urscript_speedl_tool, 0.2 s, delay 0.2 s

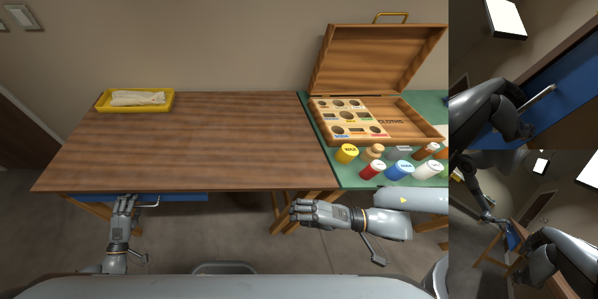R 238 569 161, -53 83 16, -80 -56 23, 34, tips 17 21 124, 26 72 124, 6 72 124, -15 72 121. L -342 655 245, -1 40 91, 1 91 -40, 49, tips 17 -15 123, 27 -80 124, 6 -82 125, -15 -78 121. Base. Head 0 52. Camera 1415, 0 79 62, 100 0 0

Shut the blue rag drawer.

speedl(in_tool([0.000, 0.000, 0.000, 0.00, 0.00, 0.00]), a=5) # right
rq_move(164) # right
set_thumb([0.000, 0.000, 0.000]) # right
set_index([0.000, 0.000, 0.000]) # right
set_middle([0.000, 0.000, 0.000]) # right
set_ring([0.000, 0.000, 0.000]) # right
speedl(in_tool([-0.001, -0.001, -0.033, 0.00, 0.00, 0.00]), a=5) # left
rq_move(115) # left
set_thumb([0.000, 0.000, 0.000]) # left
set_index([0.004, 0.005, 0.005]) # left
set_middle([0.000, 0.005, 0.002]) # left
set_ring([0.000, 0.000, 0.000]) # left
set_base([0.000, 0.000, 0.00])
set_head([0.00, 0.00])
